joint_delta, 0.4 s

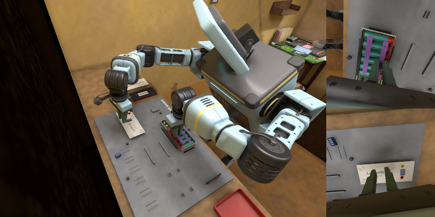R joints 131 24 -86 74 93 -99 40, 614 -148 901, 0 -2 -100, 17 -98 1, 21. L joints 138 19 -95 110 -78 85 1, 428 22 873, 0 -1 -100, 100 2 0, 10. Torso joints 291. Base. Camera 754 408 1483, -39 -62 -68, -87 49 5

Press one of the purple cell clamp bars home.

L492504494507489494503490 B500500500
